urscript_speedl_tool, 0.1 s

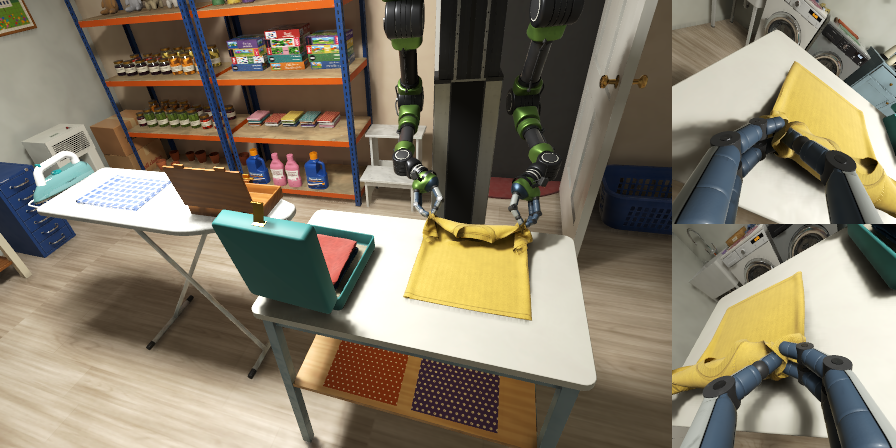R 219 769 1077, -3 50 -86, -89 39 26, 0, tips 0 -10 144, 12 3 145, -12 3 145. L 485 771 983, -29 51 -81, -91 -42 6, 0, tips 0 4 144, 12 -8 146, -12 -7 146. Base. Camera 846, -7 58 81, 99 12 0

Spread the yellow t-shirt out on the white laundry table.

speedl(in_tool([-0.053, 0.007, -0.022, 0.00, -0.18, -0.05]), a=5) # right
rq_move(255) # right
set_thumb([0.000, 0.000, 0.000]) # right
set_index([0.000, 0.000, 0.000]) # right
set_middle([0.000, 0.000, 0.000]) # right
speedl(in_tool([-0.046, -0.024, -0.026, 0.03, -0.08, -0.04]), a=5) # left
rq_move(255) # left
set_thumb([0.000, 0.000, 0.000]) # left
set_index([0.000, 0.000, 0.000]) # left
set_middle([0.000, 0.000, 0.000]) # left
set_base([0.000, 0.000, 0.00])
